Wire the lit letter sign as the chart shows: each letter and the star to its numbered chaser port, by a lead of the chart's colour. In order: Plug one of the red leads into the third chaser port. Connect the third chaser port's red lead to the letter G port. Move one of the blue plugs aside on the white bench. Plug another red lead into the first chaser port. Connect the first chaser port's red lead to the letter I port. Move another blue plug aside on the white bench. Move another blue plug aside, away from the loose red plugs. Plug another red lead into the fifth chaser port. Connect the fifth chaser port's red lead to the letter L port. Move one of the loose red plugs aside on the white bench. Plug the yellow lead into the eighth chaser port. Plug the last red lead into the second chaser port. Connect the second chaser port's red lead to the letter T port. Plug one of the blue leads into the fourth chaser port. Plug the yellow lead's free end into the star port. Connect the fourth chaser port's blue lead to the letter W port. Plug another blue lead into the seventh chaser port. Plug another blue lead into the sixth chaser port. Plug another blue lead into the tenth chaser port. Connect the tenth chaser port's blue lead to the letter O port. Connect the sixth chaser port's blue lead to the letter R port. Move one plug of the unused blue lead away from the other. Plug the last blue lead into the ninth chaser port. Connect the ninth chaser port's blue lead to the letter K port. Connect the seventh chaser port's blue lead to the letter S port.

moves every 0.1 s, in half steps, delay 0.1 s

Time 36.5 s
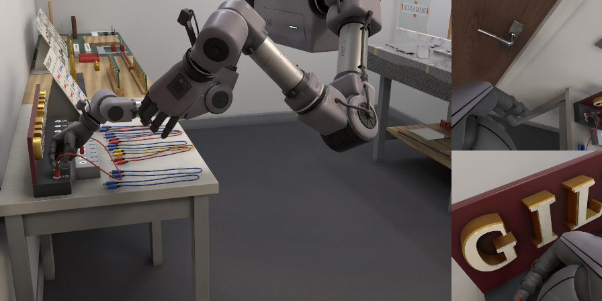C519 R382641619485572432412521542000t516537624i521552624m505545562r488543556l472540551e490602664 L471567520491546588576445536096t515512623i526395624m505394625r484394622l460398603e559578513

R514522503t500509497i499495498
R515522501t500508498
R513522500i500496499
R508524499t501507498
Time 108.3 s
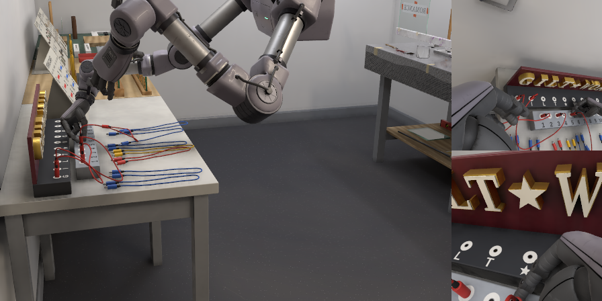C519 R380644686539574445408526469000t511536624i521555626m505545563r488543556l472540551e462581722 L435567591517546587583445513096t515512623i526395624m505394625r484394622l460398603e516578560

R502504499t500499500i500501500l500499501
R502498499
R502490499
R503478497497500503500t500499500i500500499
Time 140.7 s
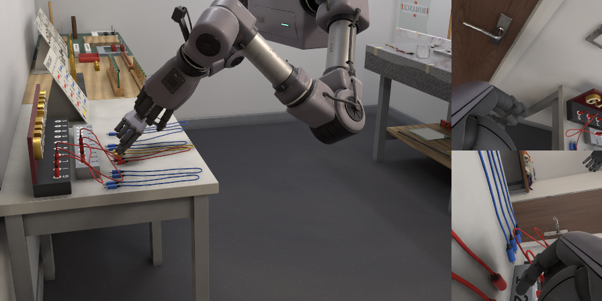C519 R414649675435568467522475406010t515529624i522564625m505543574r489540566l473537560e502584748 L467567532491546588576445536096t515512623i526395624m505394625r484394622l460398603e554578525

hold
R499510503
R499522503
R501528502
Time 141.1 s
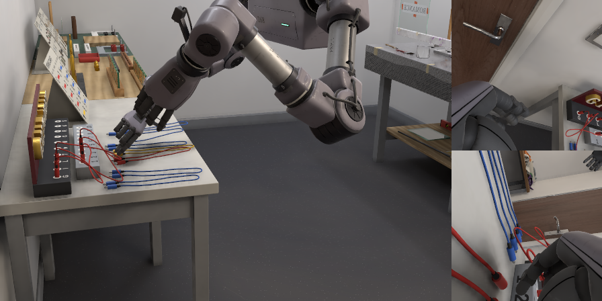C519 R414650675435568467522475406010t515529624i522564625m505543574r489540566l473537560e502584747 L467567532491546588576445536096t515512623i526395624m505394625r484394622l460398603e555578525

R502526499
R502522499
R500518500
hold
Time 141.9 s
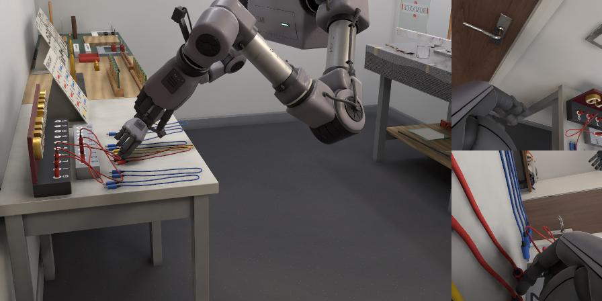C519 R414656676435568467522475406007t512531623i522564625m505543574r489540566l473537560e502588744 L467567532491546588576445536096t515512623i526395624m505394625r484394622l460398603e555578525

Rt504500501i500496500
R499508498t503503501i499495500
Ri499495500
Rt503503501i499495500
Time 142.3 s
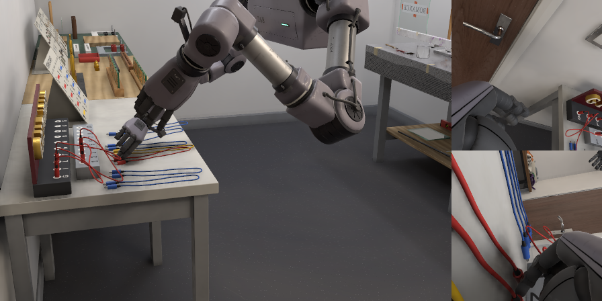C519 R414656676435568467522475406005t512532624i522562626m505543574r489540566l473537560e502588744 L467567532491546588576445536096t515512623i526395624m505394625r484394622l460398603e555578525

Rt504505500i500494500
Rt503506500i499494500
Rt503503500i500497499
Rt503507498i499493497m500500499r500500499l500500499
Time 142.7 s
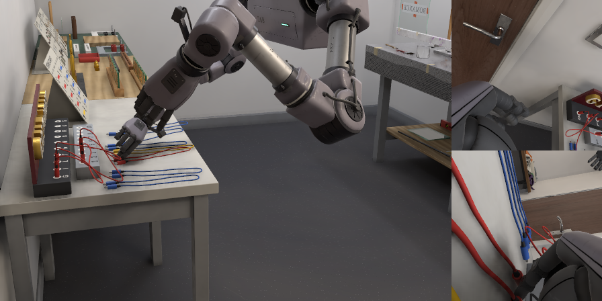C519 R414655675435568466522474406001t512535625i521558626m505543574r489540566l473537560e502588744 L467567532491546588576445536096t515512623i526395624m505394625r484394622l460398603e555578525

Rt503511496i499489495m500500497r500500497l500500497
Rt504512496i499486495
R501500502t503511496i499487495m500500497r500500497l500500497
R501492502m500500497r500500497
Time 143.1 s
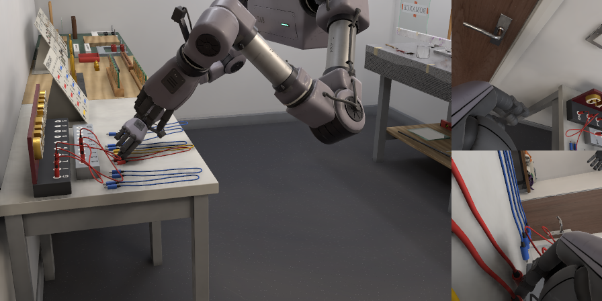C519 R414655675435568466522474406000t513537624i521557626m505543572r489540564l473537557e502588744 L467567532491546588576445536096t515512623i526395624m505394625r484394622l460398603e555578525

R500478500t503510497m500500497r500500497l500500498
R498466501t503507498i499491496m500500497r500500497l500500498
R498472501t502504499i499494498m500500497r500501497l500501498
hold
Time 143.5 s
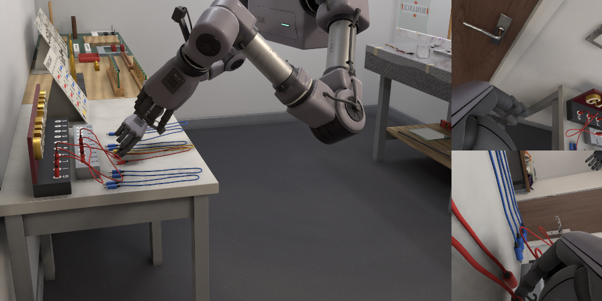C519 R414652675435569467522475406000t512536624i521557626m505543568r489540560l473537554e502585747 L467567532491546588576445536096t515512623i526395624m505394625r484394622l460398603e555578525

Rm500501499l500501499
Rt502506499r500501501l500501500
hold
R497494510t502505498i500495498m500500501r500500501l500500501
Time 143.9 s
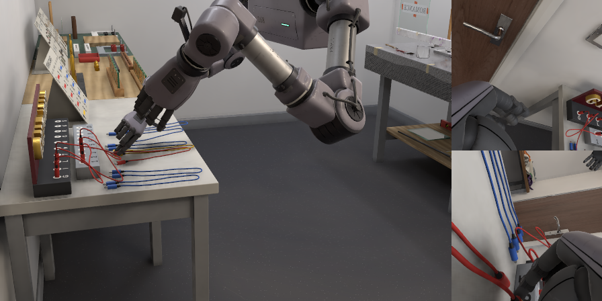C519 R414650675435569467522475406000t512535624i521557626m505544566r488541558l473539553e502584747 L467567532491546588576445536096t515512623i526395624m505394625r484394622l460398603e555578525

R493486522500504500500
R487482535500506500500m500499501r500499501
R487484541500506500500l500500501
R486488543500506500500
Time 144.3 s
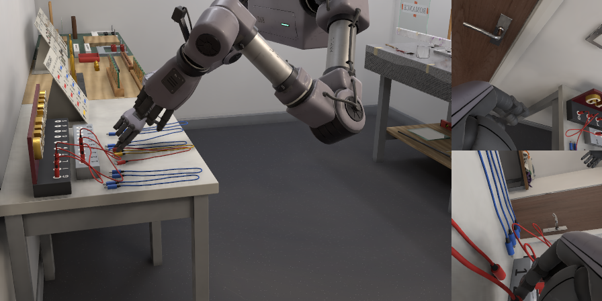C519 R412648679435569468519475405000t513535624i521557626m505544567r488541560l473539554e500580751 L467567532491546588576445536096t515512623i526395624m505394625r484394622l460398603e555578525

R486494548501506502500
R491502550498506501500
R496506548498506501500
R509514537500506500500
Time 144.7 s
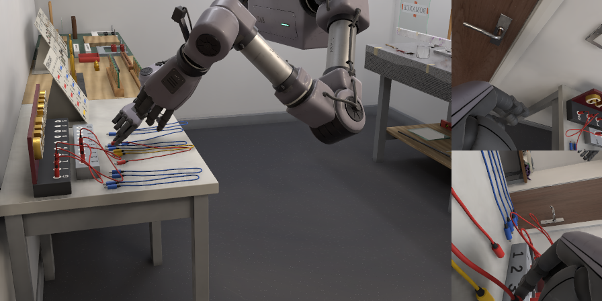C519 R410646689433568471515474405000t513535624i521557626m505543567r488541560l473539555e495572757 L467567532491546588576445536096t515512623i526395624m505394625r484394622l460398603e555578525

R525522527500506500500
R538526516500506500500t501505499m500500501
R543526508
R541522502
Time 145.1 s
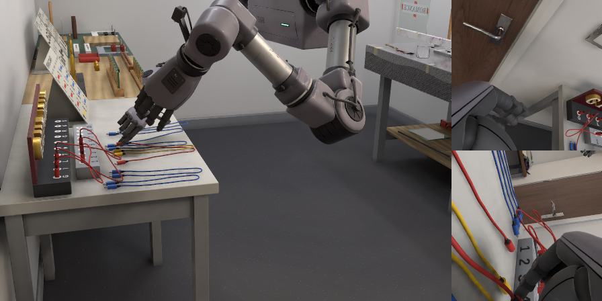C519 R413649695432568474511474404000t513535624i521557626m505543567r488541560l473539555e497569759 L467567532491546588576445536096t515512623i526395624m505394625r484394622l460398603e555578525

R539518501
R532514501
R524512502
R513508501
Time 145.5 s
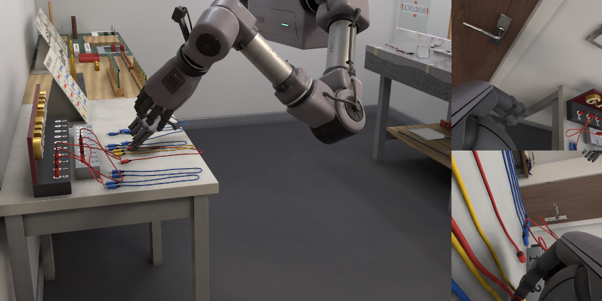C519 R422654696431568474511475404000t512535624i521557626m505543568r488541560l473539555e501569760 L467567532491546588576445536096t515512623i526395624m505394625r484394622l460398603e555578525

Rt503505499
hold
R500500500
hold
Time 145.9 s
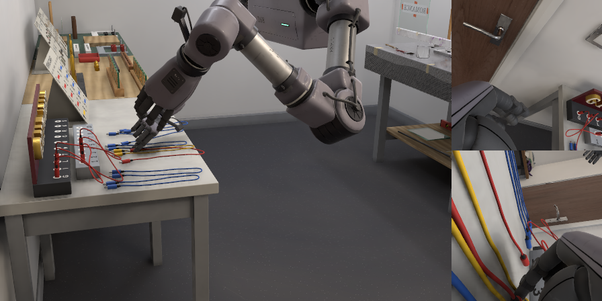C519 R424655696431568474511474404000t513535624i521557626m505543568r488541560l473539555e502570760 L467567532491546588576445536096t515512623i526395624m505394625r484394622l460398603e555578525

Rt502504499i500496499m500500501r500500501
Rt502500500i500501500m500500503r500500503l500499502
Rt502495500i501506500m500500505r500499505l500499504
Rt502494500i501506500m500500505r500499505l500499504
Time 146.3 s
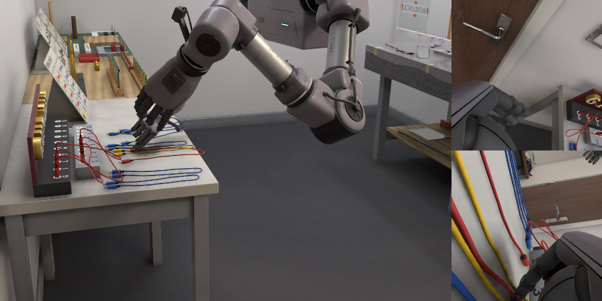C519 R424655696431568474511474404001t513535624i521557626m505543569r489541561l473539555e502570760 L467567532491546588576445536096t515512623i526395624m505394625r484394622l460398603e555578525

Rt501494500i500506500
Rt501494501i500503500
Ri500501500
Rt501495501
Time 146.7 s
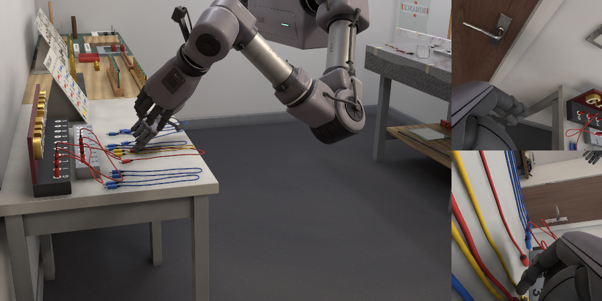C519 R424655696431568474511474404008t514530624i522565626m505543574r489540566l473537559e502569760 L467567532491546588576445536096t515512623i526395624m505394625r484394622l460398603e555578525

R498494501
R495482498
R485472488500498500500
R472472476500496500500t500502500
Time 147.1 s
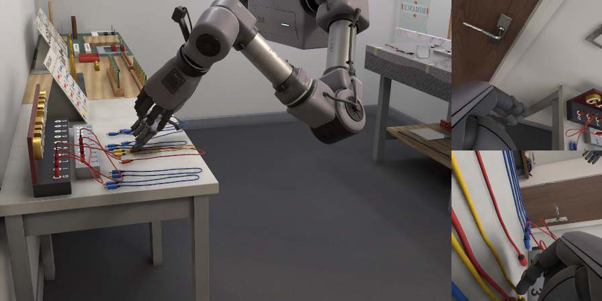C519 R423654696431568474511475404012t515527625i522565626m505543574r489540566l473537559e501568761 L467567532491546588575445536096t515512623i526395624m505394625r484394622l460398603e555578525

R463480469500494500500
R461490470500494500500
R464496473500494500500
R471500479500496500500
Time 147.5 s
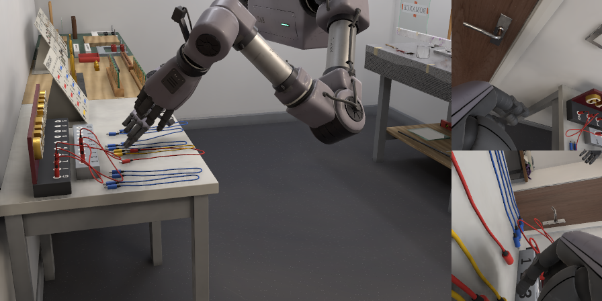C519 R416649690433568472514475404011t515528625i522565626m505543574r489540566l473537559e498570759 L467567532491546588576445536096t515512623i526395624m505394625r484394622l460398603e555578525

R480500486500496500500
R491500493
hold
hold
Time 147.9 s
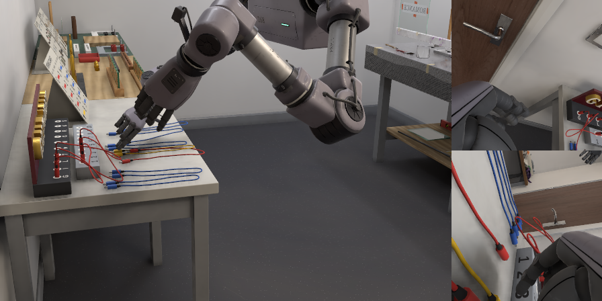C519 R412649687434568470517474405011t515528625i522565626m505543574r489540566l473537559e497575755 L467567532491546588576445536096t515512623i526395624m505394625r484394622l460398603e555578525

R500502500
R499510498500498500500
R501520497501496502500
R500528496501494502500
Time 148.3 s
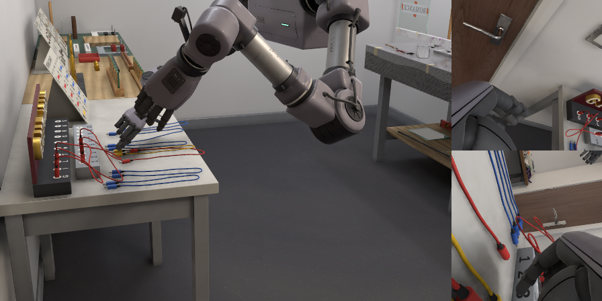C519 R412650687434568470518475405011t515528625i522565626m505543574r489540566l473537559e498576755 L467567532491546588576445536096t515512623i526395624m505394625r484394622l460398603e555578525

R501528497500496500500
R499524498
R500518500
R500514500500498500500
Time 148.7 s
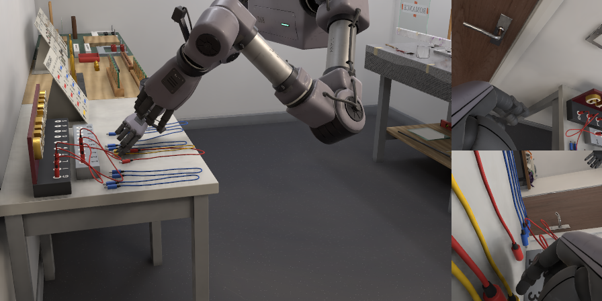C519 R412655686434568468520475405010t514529624i522565626m505543574r489540566l473537559e498581750 L467567532491546588576445536096t515512623i526395624m505394625r484394622l460398603e555578525

hold
Rt505497501
Rt506496501
Rt506497501i500499500
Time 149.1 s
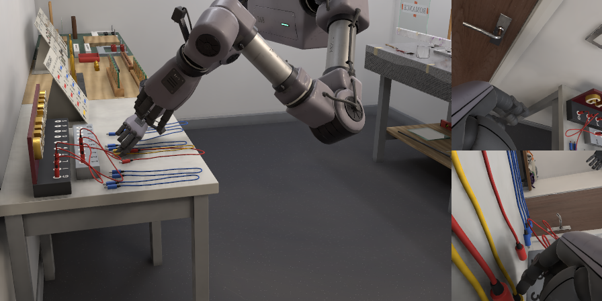C519 R412656687434567467521475406008t511531623i522565626m505543574r489540566l473537559e498581750 L467567532491546588576445536096t515512623i526395624m505394625r484394622l460398603e555578525

Rt505502501i500495500
Rt504502501
Rt504503501i499493500
Rt504504500i499492499
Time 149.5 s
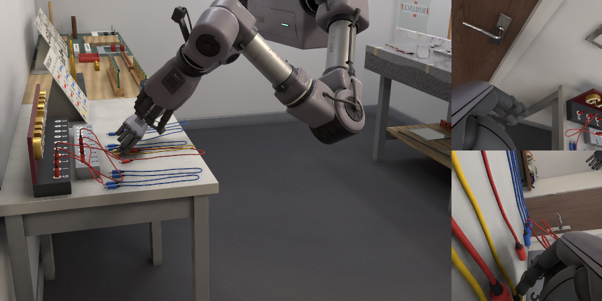C519 R412656686434567467521475406006t511532624i522563626m505543574r489540566l473537559e498581750 L467567532491546588576445536096t515512623i526395624m505394625r484394622l460398603e555578525

R500508500t504505500i499491499
Rt503505500i499491499
R499502503t503504500i499490498
R499492503t503502499i500492497
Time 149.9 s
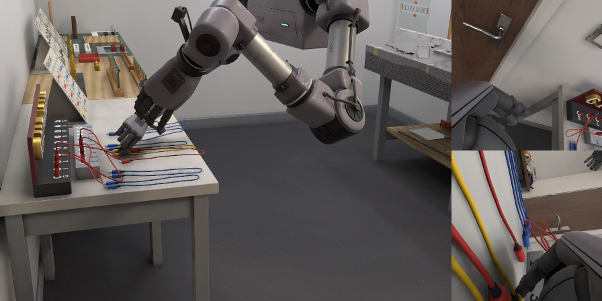C519 R412655686434567466522474406001t513536624i521559627m505543574r489540566l473537559e498581750 L467567532491546588576445536096t515512623i526395624m505394625r484394622l460398603e555578525

R499478503t502506498i499489496m500500498r500500498l500500499
R501466502t502512496i499489495m500500497r500500497l500500497
R500472500t501509498i499494498m500500497r500500497
Rt502507498i500495498m500500497r500500497l500500498
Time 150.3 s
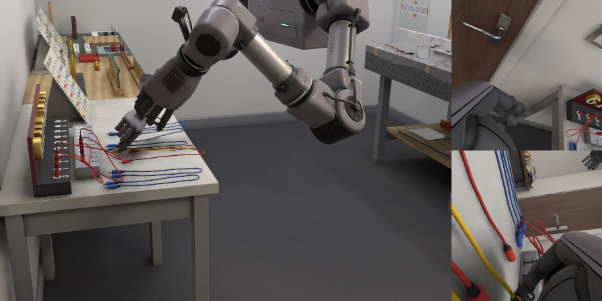C519 R412651687434568467521475406000t513535624i521556626m505543572r489540564l473538557e497578753 L467567532491546588576445536096t515512623i526395624m505394625r484394622l460398603e555578525

Rm500500497r500500497l500500498
Rm500500497l500501498
Rm500500497r500501498
R493494511498504494500t501505498
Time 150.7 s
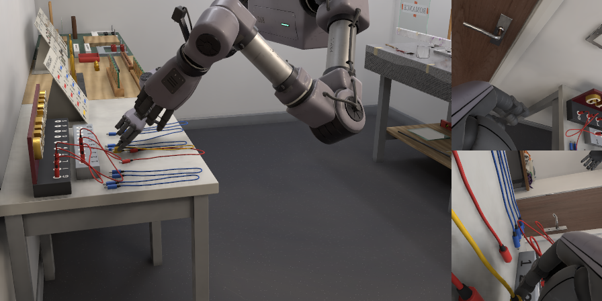C519 R412650686434568467521475406000t513535624i521557626m505544569r489540561l473538555e497576754 L467567532491546588576445536096t515512623i526395624m505394625r484394622l460398603e555578525

R486486524496510489500t501505499m500501500
R475476541494514483500m500500501
R469472550491516480500i500495499r500500501
R462468559488520474500
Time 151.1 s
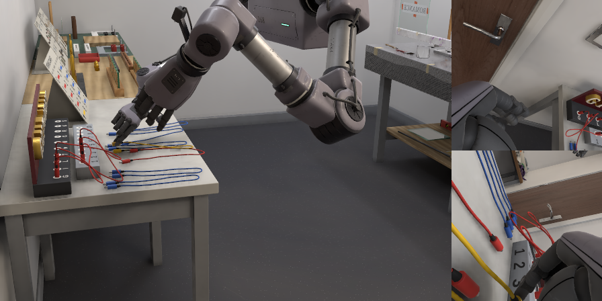C519 R410647691437572469513471405001t513534624i521556626m505544567r488541560l473538554e494572757 L467567532491546588576445536096t515512623i526395624m505394625r484394622l460398603e555578525

R455466568487524471500
R447462577486528467500
R445466576486528467500
R443470572485528465500
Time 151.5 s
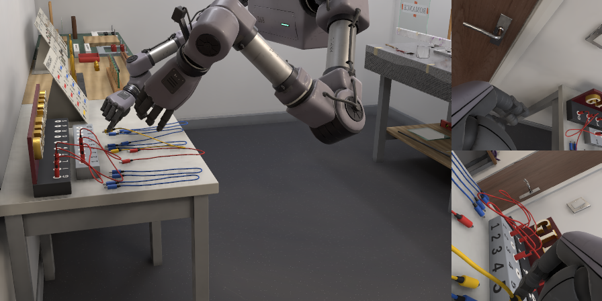C519 R399640707450582472487461409001t513535624i521557627m505544568r489541561l473538554e486561761 L467567532491546588576445536096t515512623i526395624m505394625r484394622l460398603e555578525

R441476571484530463500
R435480573484532463500
R434486569484532463500
R436488558483534459500
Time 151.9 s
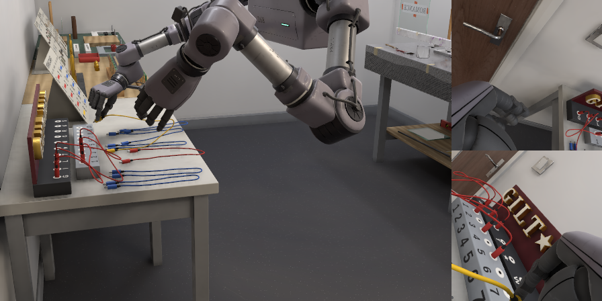C519 R389635720465589471461458418001t513535624i521557627m505544568r489541561l473538554e480559759 L467567532491546588576445536096t515512623i526395624m505394625r484394622l460398603e555578525

R440490545482536456500t501507498
R450490527482538456500i500494498r500500499
R460492506482538456500t501508497i499493497m500500499r500501499
R473492484482538456500t502508497i500492497m500501498r500501498l500501499
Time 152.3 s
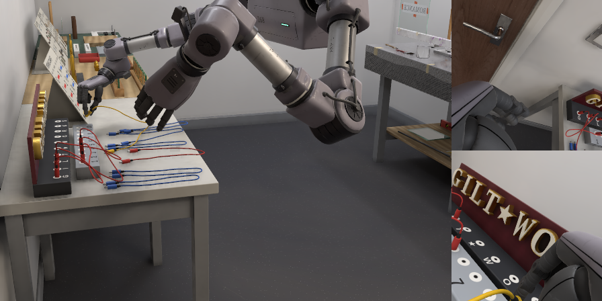C519 R377633730488592463427467440000t512535624i521557626m505544568r488541560l473538554e472564751 L467567532491546588576445536096t515512623i526395624m505394625r484394622l460398603e555578525

R482492468482538456500r500501498l500501498
R489496457483538453500t502506499i499494498m500500498
R492502456482536456500t502507499i499493498m500500499
R494512462483534459500t503508498
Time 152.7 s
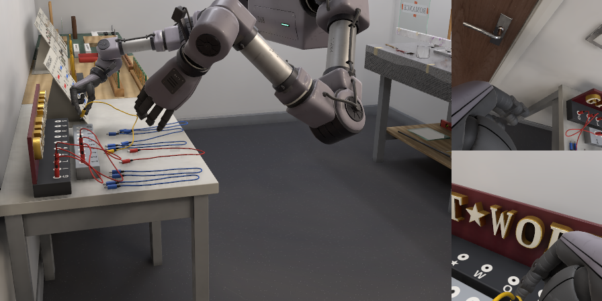C519 R374631723507587452407488465000t512535624i521556626m505544565r488542558l472539553e469567747 L467567532491546588576445536096t515512623i526395624m505394625r484394622l460398603e554578525

R495520470484530463500m500500499
R494526479487526471500t503507498i500493498
R495532487488522474500t502504499i499495498m500500501
R497532492492516479500m500500502r500499501l500500501
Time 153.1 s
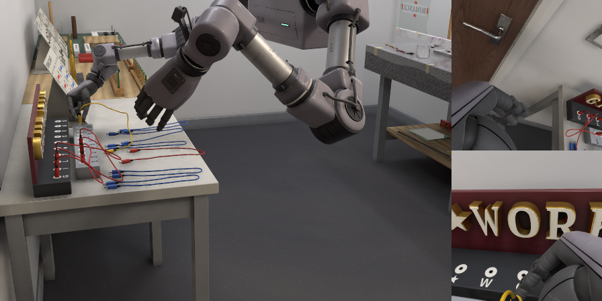C519 R373635717516578440401510486000t512536624i521557627m505544565r488542558l472539552e467572741 L467567532491546588576445536096t515512623i526395624m505394625r484394622l460398603e554578525

R496528495494512483500t502505499m500500502r500499502
R497518497497508491500m500500502l500499502
hold
hold
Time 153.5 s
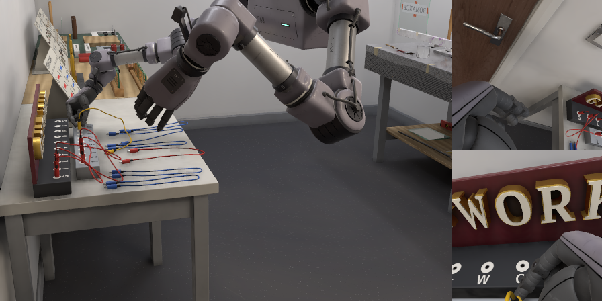C519 R373640716519574435402519493000t512535624i521557626m505544567r488541560l473539554e464575735 L467567532491546588576445536096t515512623i526395624m505394625r484394622l460398603e554578525

hold
R500502500503500497500
R499506498505500492500t502508498i499493498
R499508496m500500499r500500499l500501499
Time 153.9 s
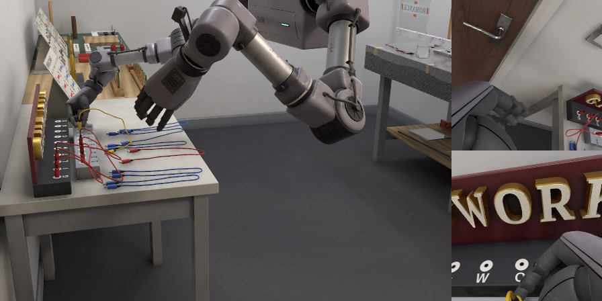C519 R373641716520574436402521493000t512535624i521557626m505544568r488541560l473538555e464575735 L467567532491546588576445536096t515512623i526395624m505394625r484394622l460398603e555578525

R499508498i499492497m500500498
R501510502502500499500r500501498l500501498
R501508502m500500498
R499506498
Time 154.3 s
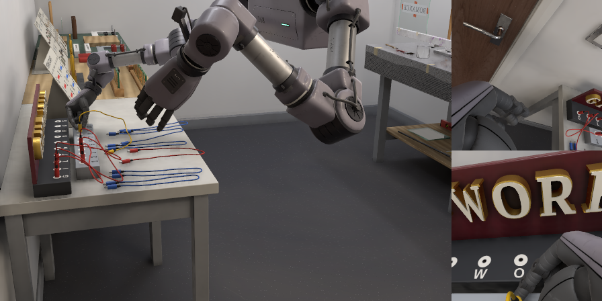C519 R373643716522575437403523494000t512535624i521556626m505544566r488542558l472540553e462575733 L467567532491546588575445536096t515512623i526395624m505394625r484394622l460398603e555578525

R502508499
R504512500
R506512500t503510497i500492498m500500499r500500499l500500499
R506510498t503512496i499490497
